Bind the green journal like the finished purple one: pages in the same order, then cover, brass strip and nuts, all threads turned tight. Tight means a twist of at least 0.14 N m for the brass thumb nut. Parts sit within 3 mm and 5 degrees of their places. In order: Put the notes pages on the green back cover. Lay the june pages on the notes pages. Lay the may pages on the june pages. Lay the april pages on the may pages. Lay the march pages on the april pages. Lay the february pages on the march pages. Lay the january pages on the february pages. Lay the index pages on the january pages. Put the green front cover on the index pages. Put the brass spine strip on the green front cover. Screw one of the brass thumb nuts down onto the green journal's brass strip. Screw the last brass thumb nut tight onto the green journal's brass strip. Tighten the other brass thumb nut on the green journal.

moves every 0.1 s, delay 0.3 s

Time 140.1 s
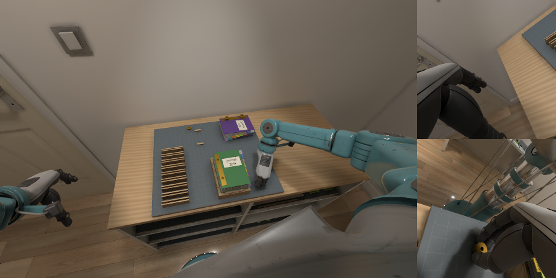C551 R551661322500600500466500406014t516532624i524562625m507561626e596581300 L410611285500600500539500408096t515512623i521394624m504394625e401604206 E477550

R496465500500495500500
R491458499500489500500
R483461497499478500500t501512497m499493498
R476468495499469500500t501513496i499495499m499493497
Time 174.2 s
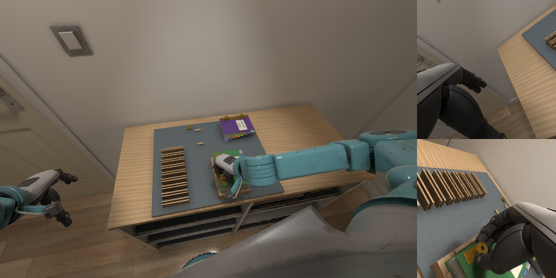C551 R512640315499600501453499588014t511533624i524561625m506561625e598580299 L410610285500600500539500408096t515512623i521394624m504394625e401604206 E477550

R500500500t505507498m500497498
Rt503506498i498496498
Rt502505499i499497499m500498499
R499500499500498500500t500502500i500499500m500499500
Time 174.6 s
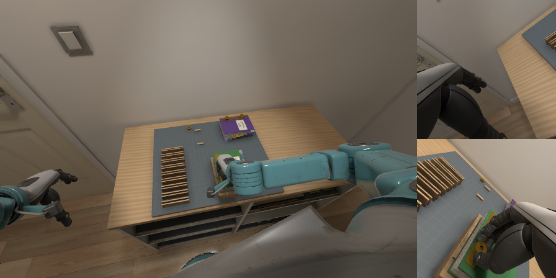C551 R512640315499600501482499598013t515532624i525561626m506560624e590588298 L410610285500600500539500408096t515512623i521394624m504394625e401604206 E477550

R499499500500497500500t499500500i501500500m500500501
R499498500500494500500t500499500i500501500m500501500
R499497500499488499500t500498500i500502500m500502500
R499496500495470497500t500498500i500503500m500503500
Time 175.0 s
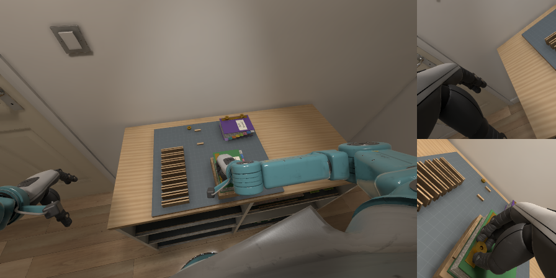C551 R512640315499600501481499598015t514532624i525562626m506561625e590588298 L410610285500600500539500408096t515512623i521394624m504394625e401604206 E477550

R499496501491453494500t500498500e520460515
R499496501490445492500m500501499
R498497501491444491500
R497498500494444490500i499501500m500501500
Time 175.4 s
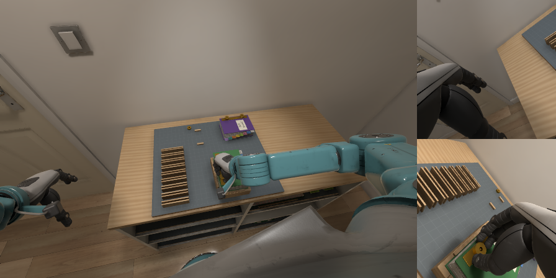C551 R512638315506600495442507581020t514529624i525565626m506564625e597578301 L410610285500600500539500408096t515512623i521394624m504394625e401604206 E477550

R497498499496444490500
R498498499499443491500
R499498497500442493500t501499500m500501500
R501499496501442495500
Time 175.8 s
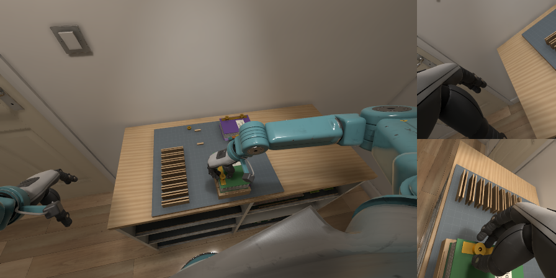C551 R512637315525597498404525512022t514529624i524566626m506565625e593569309 L410611285500600500539500408096t515512623i521394624m504394625e401604206 E477550

R502500497501442497500
R502500498501441499500e480495511
R503500498499441500500
R503500500497442501500
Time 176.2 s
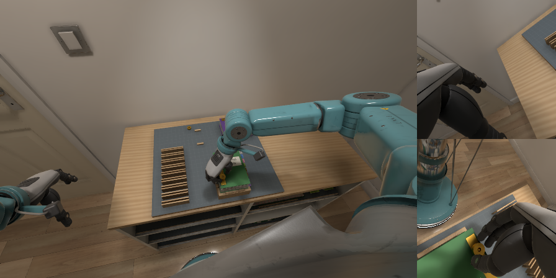C551 R512637315523595522430532436023t515528624i524566626m506566625e584567315 L410611285500600500539500408096t515512623i521394624m504394625e401604206 E477550

R503501501494442500500
R502502502492442499500
R501501503491442497500e468496509
R500501503491443494500
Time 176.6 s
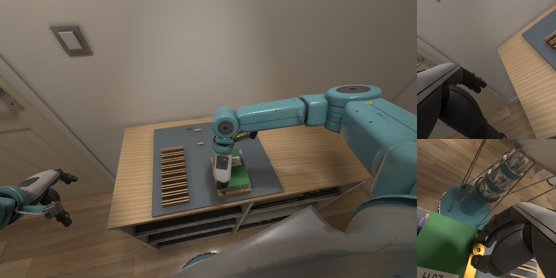C551 R512637315502596529493529405024t515528624i524566626m506566625e578565318 L410610285500600500539500408096t515512623i521394624m504394625e401604206 E477550

R499502503492443492500
R498505502493443489500e457497504
R497507501495447488500e456489504
R498505501497467492500e471489502
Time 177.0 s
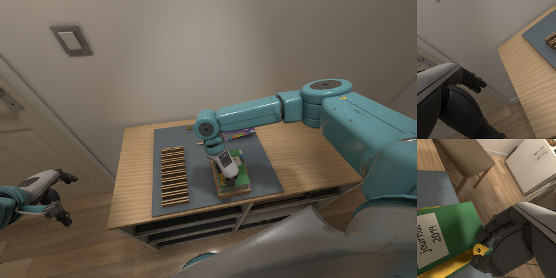C551 R512638315490599511570515430024t515528624i524566626m506566625e565564322 L410611285500600500539500408096t515512623i521394624m504394625e401604206 E477550

hold
R501500500500499500500
hold
Rt500502500i500496500m500498500
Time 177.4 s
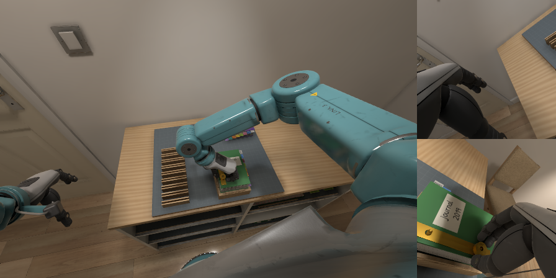C551 R512640315500600500599500483024t515528624i524566626m506566625e549562323 L410611285500600500539500408096t515512623i521394624m504394625e401604206 E477550

R499500499500501500500t500505500i500494500m500496500
R499501499500503501500i500494500
R499501499500504501500t500499500i500495500m500496500
R500500500500505500500t500500499i500498500
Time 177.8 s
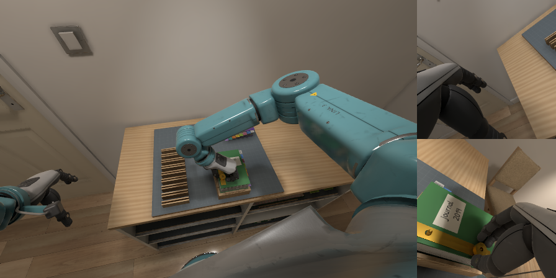C551 R512640315500600500599500483022t515528624i524565626m506565625e549561323 L410611285500600500539500408096t515512623i521394624m504394625e401604206 E477550

R500500500500507500500t501507498i499495498m500498499
R499500500500512500500t501513497i498493497m500497498
R499500500500530500500t501509498i499495498m500498499
R500500500499547500500t501509498i499494498m500497499
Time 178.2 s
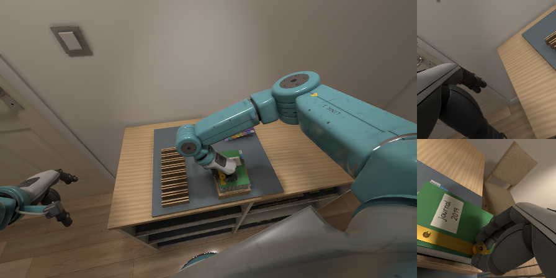C551 R512640315499600501597501476017t515529624i524561626m506561625e549562323 L410611285500600500539500408096t515512623i521394624m504394625e401604206 E477550

R500500500499556501500t502510497i499493498m499496498e526506498
R501500500500557501500t503511497m499495498
R501500500500557500500t503512497i498492498m500495498
R501500500499557500500e541501494
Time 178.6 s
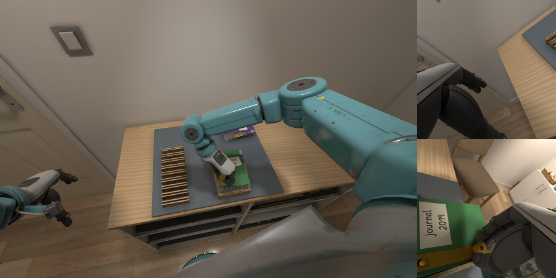C551 R511640315499600500565501424014t514532624i525560625m506561625e556565322 L410611285500600500539500408096t515512623i521394624m504394625e401604206 E477550

R500500500499557501500i498494498
R498500499500557501500t506513496m500493497
R496500499500554501500t509514496i497496498m499489496
R498501500500550501500t504515495m499488495e540495484
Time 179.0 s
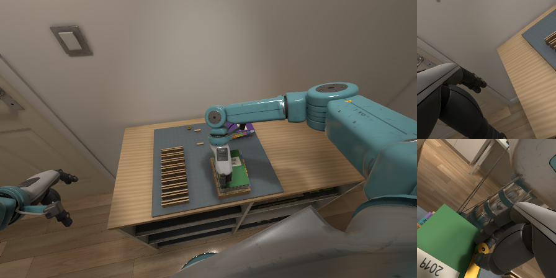C551 R512640315500600500486500401012t510533623i525557625m506563625e573566320 L410611285500600500539500408096t515512623i521394624m504394625e400604206 E477550

R498500501500545501500t501514495i499496499
R498500501501539501500t499515495m500490496
R498500502501533501500t498515495i499495498
R498500502501528501500
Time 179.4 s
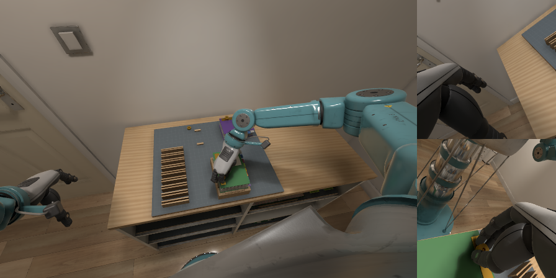C551 R512640315500600500422500437010t518534624i523557624m506562624e591564313 L410611285500600500539500408096t515512623i521394624m504394625e400604206 E477550

R498500502501523501500
R499500502501520501500
R499500503501519500500
R499500503501518500500
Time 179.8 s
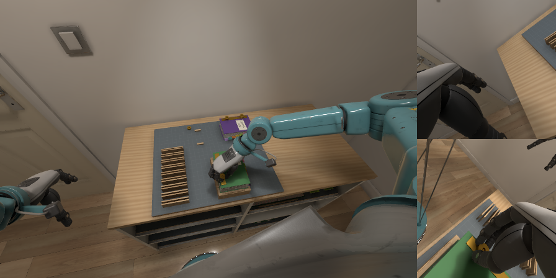C551 R512640315500600500404500472010t517534624i524556624m506562625e597563309 L410611285500600500539500408096t515512623i521394624m504394625e401604206 E477550

R499500503501518500500t498515495i499497500
R500500503501518500500
R500500503501519500500
R500500503501521499500
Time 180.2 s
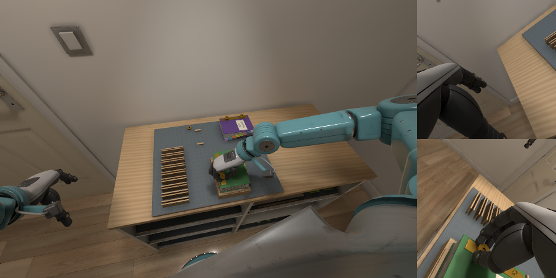C551 R512640314499600499400499500010t517534624i524556624m507562625e601563307 L410611285500600500539500408096t515512623i521394624m504394625e401604206 E477550

R500500503501524499500e502510494
R500500503501526499500
R500501503501530499500
R500500503502534500500
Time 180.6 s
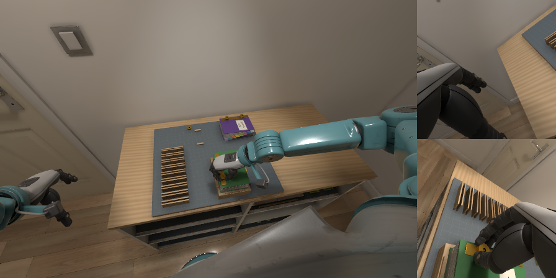C551 R512640314499600499405500530010t515534624i524555625m507563625e603566303 L410611285500600500539500408096t515512623i521394624m504394625e401604206 E477550

R501500503502538500500
R501500503501541499500t502515495i499499499m499487495
R501500503501543499500e473533498
R502500502501541499500
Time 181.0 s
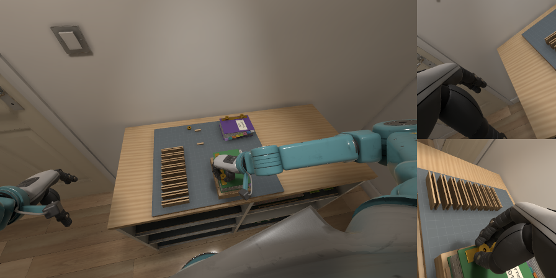C551 R511640314499600499433500575010t513534624i524555625m507563625e601576299 L410610285500600500539500408096t515512623i521394624m504394625e401604206 E477550

R503500501501527499500
hold
Rt502515495m499488495
hold
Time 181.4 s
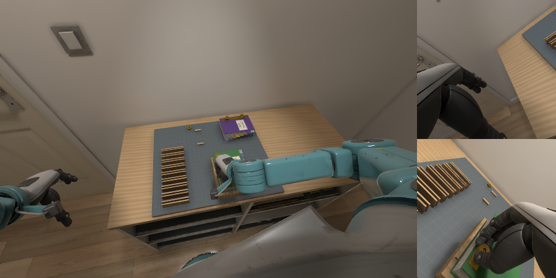C551 R511640315498600500480500598010t514534624i523556624m507563625e591588298 L410611285500600500539500408096t515512623i521394624m504394625e401604206 E477550

Rt502511496m499491496
R503500501t501504499i500499500m500497499
Rt500499500i500501500m501500500
R503498501t500498500m500501500
R502496501t500498500i500502500m500501500
R502492501t500498500i500503500m500502500
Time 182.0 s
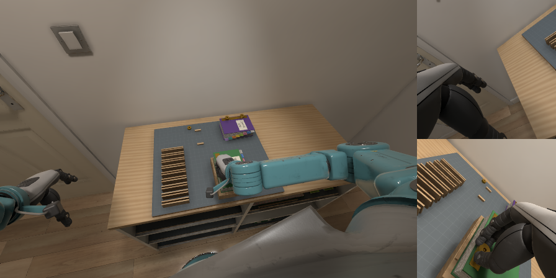C551 R511640315498600500482500598011t514534624i524556625m506564625e590589298 L410611285500600500539500408096t515512623i521394624m504394625e401604206 E477550

R502488501t500495500i500508500m500505500
R500483500t501492500i499512500m500506500
R499481500i500510501m500503500
R499487500
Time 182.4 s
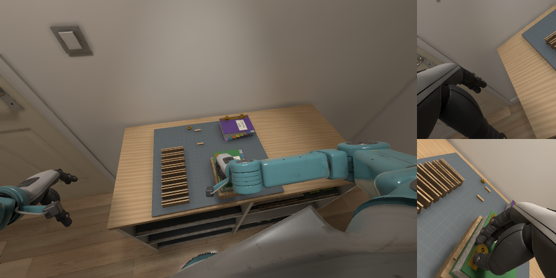C551 R512638315499600500482500598016t514531624i524559625m507566626e590588298 L410611285500600500539500408096t515512623i521394624m504394625e401604206 E477550

R500495500t501498501
hold
hold
hold
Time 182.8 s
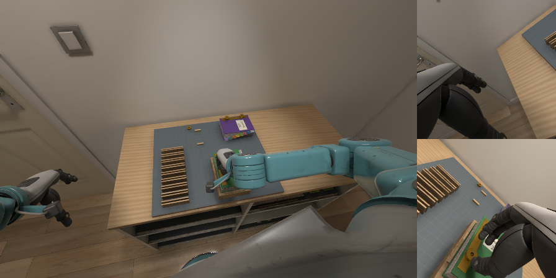C551 R512631315499600500482500598031t515524624i524570626m507570626e590587300 L410611285500600500539500408096t515512623i521394624m504394625e401604206 E477550

hold
R499500500 B500499501
R498500500500501500500 B499497502
R498500500 B498496503
R498500499500501500500 B498495504
R498500499 B498494505
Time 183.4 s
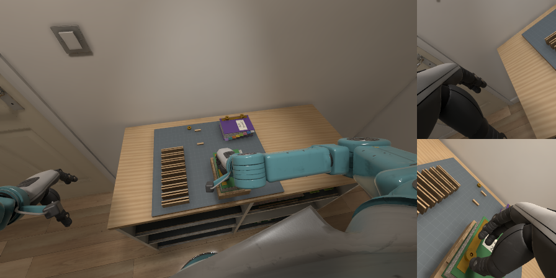C551 R512631315500600500482500598032t515523625i524570626m507570626e589587300 L410611285500600500539500408096t515512623i521394624m504394625e401604206 E477550

R497500499500501500500 B498493506
R497500499 B498493507
R496500499500502500500 B498492507
R495500499 B497491508
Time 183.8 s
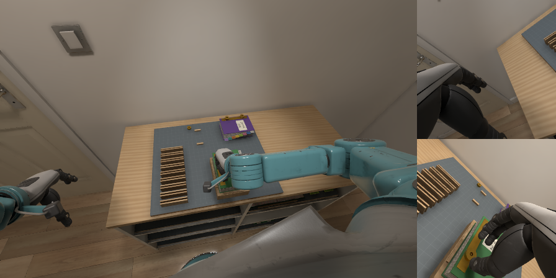C551 R511631315500600500483500599032t515523625i524570626m507570626e588588300 L410611285500600500539500408096t515512623i521394624m504394625e400604206 E477550

R495500499500502500500e492501503 B497490509
R495500499500502500500 B496489509
R494500499500502500500 B496488510
R494500498500502500500 B496487511
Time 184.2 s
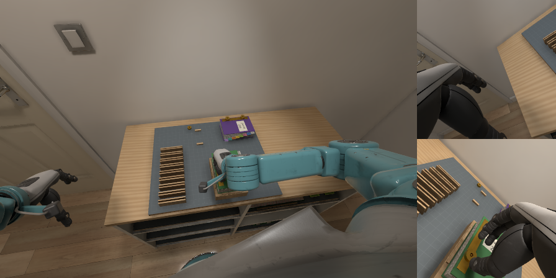C551 R509631314500600500486500599032t515523625i524570626m507570626e585589300 L410611285500600500539500408096t515512623i521394624m504394625e400604206 E477550

R494500498500502500500 B496487511
R494500499500502500500 B496487511
R493500498500503500500 B496486512
R493500499500503500500 B496485513
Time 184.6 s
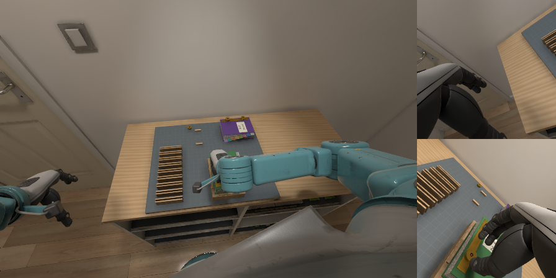C551 R506631313500600500489500599032t515523625i524570626m507570626e581591301 L410611285500600500539500408096t515512623i521394624m504394625e401604206 E477550

R493500499500503500500 B495485513
R492500499 B495485513
R492500498500502500500 B495484513
R492500499500503500500 B495484513
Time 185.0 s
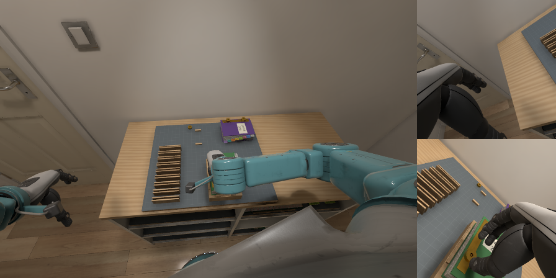C551 R503631313500600500493500600032t515523625i524570626m507570626e577593301 L410611285500600500539500408096t515512623i521394624m504394625e400604206 E477550

R493500499500503500500 B495484513
R492500499500503500500 B495484513
R492500499500503500500 B495484514
R492500499500503500500 B495485514
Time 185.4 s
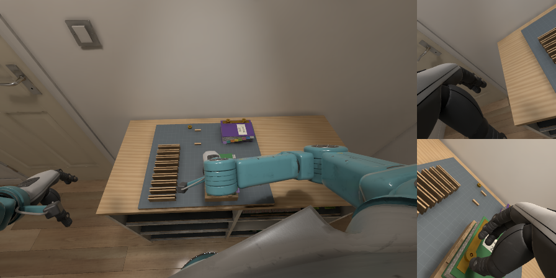C551 R499631312500600500497500600032t515523625i524570626m507570626e571596301 L410611285500600500539500408096t515512623i521394624m504394625e401604206 E477550

R492500499500503500500 B495485513
R492500499500502500500 B495485513
R493500500500502500500 B496485513
R493500500500503500500e490496506 B496485512
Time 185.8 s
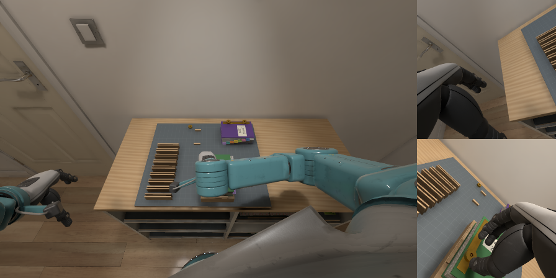C551 R496631312500600500502500600032t515523625i524570626m507570626e566597301 L410611285500600500539500408096t515512623i521394624m504394625e401604206 E477550

R493500500500503500500e489489514 B495485512
R493500499500502500500e489484518 B495486512
R494500499500502500500e489484517 B496487511
R493500500500502500500e490487513 B496488511
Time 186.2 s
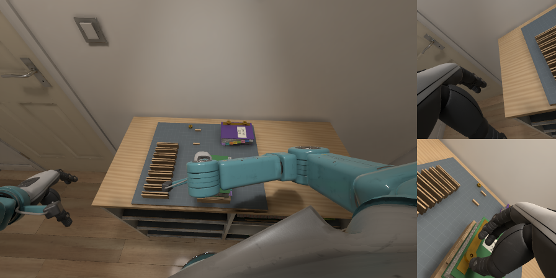C551 R493631312500600500505500600032t515523625i524570626m507570626e562597301 L410611285500600500539500408096t515512623i521394624m504394625e400604206 E477550

R494500500500502500500e490490509 B496488510
R495499500500502500500e491491507 B497489510
R495500500500502500500e492493506 B497489509
R494500500e492494505 B497490508
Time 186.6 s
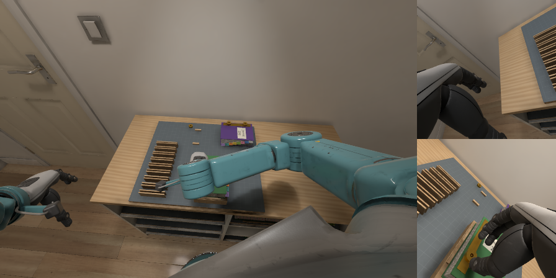C551 R490631312500600501509499600032t515523625i524570626m507570626e557590309 L410611285500600500539500408096t515512623i521394624m504394625e401604206 E477550

R496500500499501500500e494495504 B497491507
R496500500500502500500e495496503 B498493507
R496500500e494496503 B498493506
R496500500500501500500e496497502 B498494505
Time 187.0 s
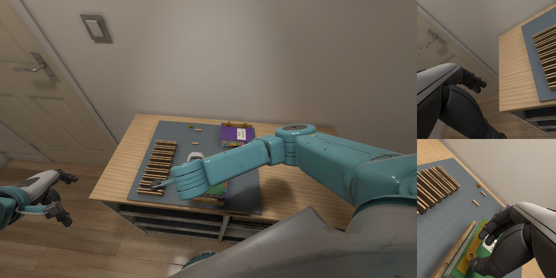C551 R488631312500600501511499599032t515523625i524570626m507570626e554588310 L410611285500600500539500408096t515512623i521394624m504394625e400604206 E477550

R498500500e497498502 B498495504
Re498498501 B499496503
R498500500 B499497503
R498500501500501500500
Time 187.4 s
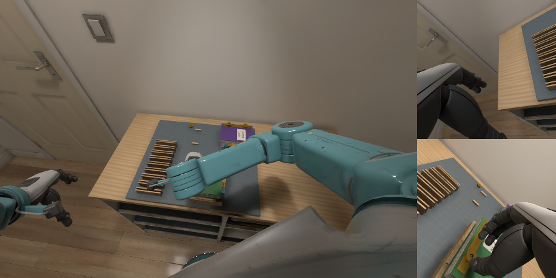C551 R487631312500600501513499599032t515523625i524570626m507570626e552586312 L410611285500600500539500408096t515512623i521394624m504394625e400604206 E477550

hold
hold
R500500500
hold
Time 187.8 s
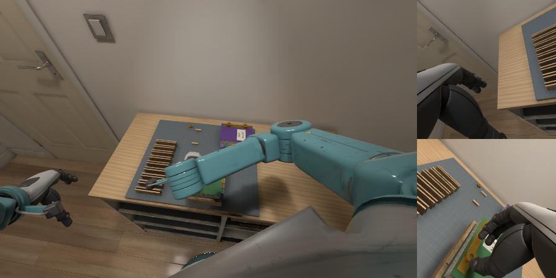C551 R486631312500600501514499599032t515523625i524570626m507570626e551586312 L410611285500600500539500408096t515512623i521394624m504394625e401604206 E477550

hold
R500499500e499497503 L500499500
Re496493508
Re494490513 Le497507507
Re492489517 Le496510511
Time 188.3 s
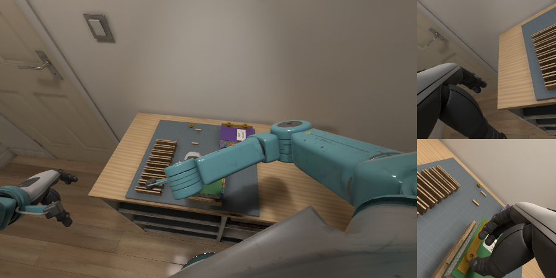C551 R486631312500600501514499599032t515523625i524570626m507570626e551585312 L410611285500600500539500408096t515512623i521394624m504394625e401604206 E477550

Re490489518 L500499500e495513514
Re490490517 Le495514516
Re491492514 L500500500e495513516
Re492494511 Le495511514
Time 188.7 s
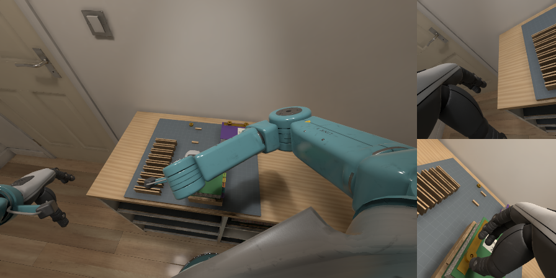C551 R487627311500600501514499599032t515523625i524570626m507570626e549578316 L410607284500600500539500408096t515512623i521394624m504394625e400603207 E477550

R500500500e494497508 L500500500e496508511
R500501500e497499504 L500500500e498505507
Re499499502
R500500500
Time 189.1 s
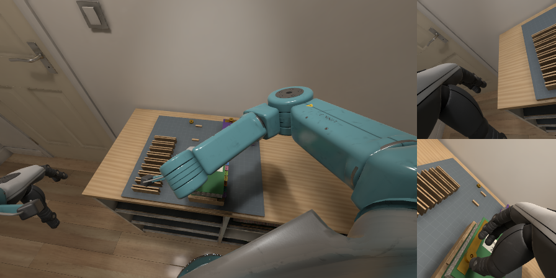C551 R488620308500600501514499599032t515523625i524570626m507570626e546567321 L411599282500600500539500408096t515512623i521394624m504394625e399602213 E477550

hold
hold
hold
R500500500 L500502500
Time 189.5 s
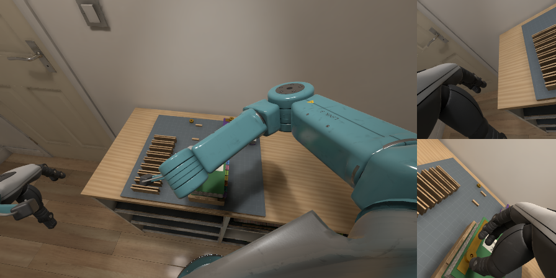C551 R488619308500600501514499599032t515523625i524570626m507570626e546566321 L411598281500600500539500408096t515512623i521394624m504394625e398602213 E477550

R500499500e498498503 L500505500e499504500
Re495496506 L500509500e499509501
Re494496507 L500512501e498512502
Re493496508 L499515502499500500500e497514503
R500499500e492496508 L499519502e498517503
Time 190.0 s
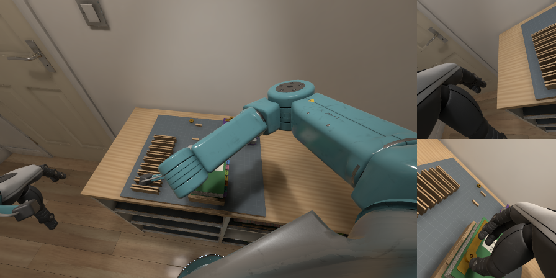C551 R488617308500600501514499599032t515523625i524570626m507570626e545563322 L412599281500600500539500408096t515512623i521394624m504394625e399602213 E477550

Re492496509 L499523502498500499500e499520502
R499499500e492496509 L499526502e499521501
Re492496508 L499527502498500499500e499523502
Re492497508 L499527502498500499500e499523503
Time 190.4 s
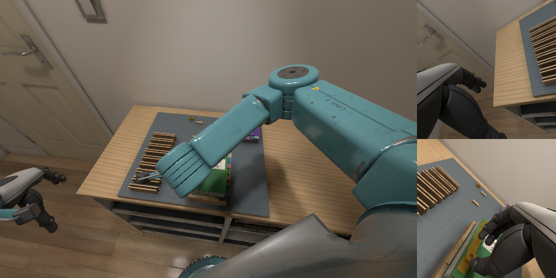C551 R489611306500600501514499599032t515523625i524570626m507570626e544556322 L412600279500600499539499408096t515512623i521394624m504394625e399601211 E477550

Re493498507 L499526503498500499500e499523503
R500500500e494499506 L499525502498500499500e499521503
Re495500505 L499523502498500499500e499520502
Re496500504 L499521502e499517501
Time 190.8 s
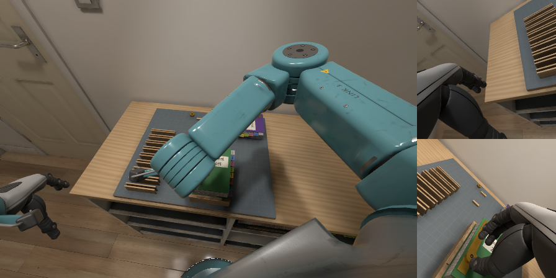C551 R490601302500600501514499599032t515523625i524570626m507570626e541544323 L413603277502600495539495408096t515512623i521394624m504394625e400603208 E477550

R500501500e497500503 L499517501499500500500e499514501
Re498500502 L500513501499500500500e500511501
L500509501e500507501
hold
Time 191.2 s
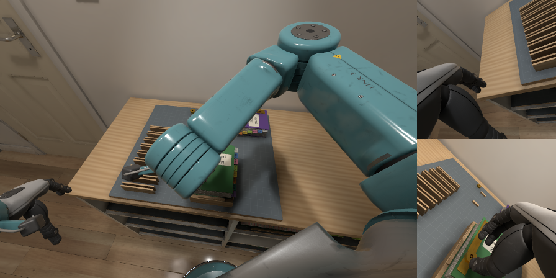C551 R492594299500600501514499599032t515523625i524570626m507570626e541537322 L414605274503600493539492408096t515512623i521394624m504394625e401603206 E477550

hold
hold
hold
R499501512500499500500e509490501
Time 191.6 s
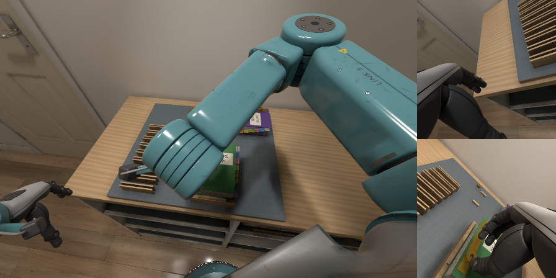C551 R492592298500600501514499599032t515523625i524570626m507570626e541536321 L415605274503600493539492408096t515512623i521394624m504394625e401603206 E477550

R497501525500498500500e518480501
R496500538500497500500e525480501
R495500547500496500500e528488501
R494500554500495500500e529497502
R494500557500495501500e526501501
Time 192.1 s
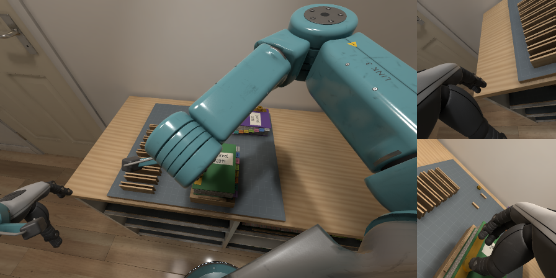C551 R491593305500600501512499599032t515523625i524570626m507570626e547530322 L414605274503600493539492408096t515512623i521394624m504394625e401603205 E477550

R494500558500495501500e519502500
R494500558500495500500
R494501558500495500500
R494503558501495500500
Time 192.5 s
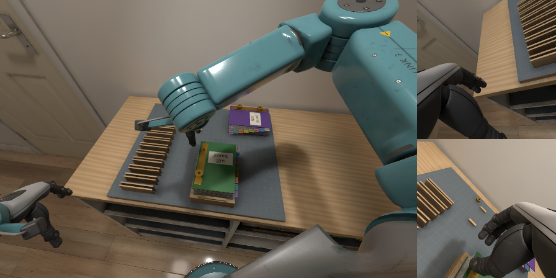C551 R489592325500600500506500600032t515523625i524570626m507570626e556529322 L415605274503600492539492408096t515512623i521394624m504394625e401603205 E477550

R494510556501495501500e498508501
R494519553500496501500
R494526551500496500500
R494530549501496500500
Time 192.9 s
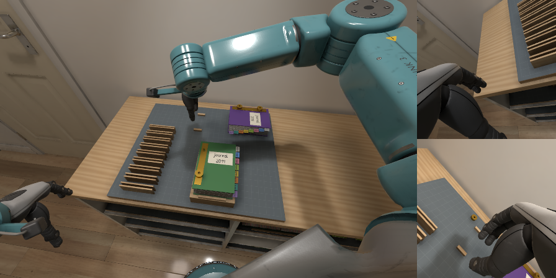C551 R487593350501600500499500600032t515523625i524570626m507570626e559531322 L414605274503600493539492408096t515512623i521394624m504394625e401603205 E477550

R494531546501496501500
R494530542501496501500
R495527530
R496524518500498500500e482514497
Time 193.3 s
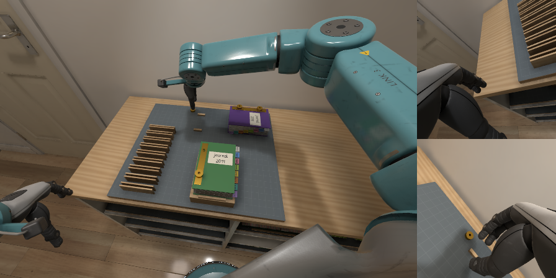C551 R484603373501600499492501600032t515523625i524570626m507570626e554539323 L414605274503600492539492408096t515512623i521394624m504394625e401603205 E477550

R498516507
R499509502
hold
R499502499
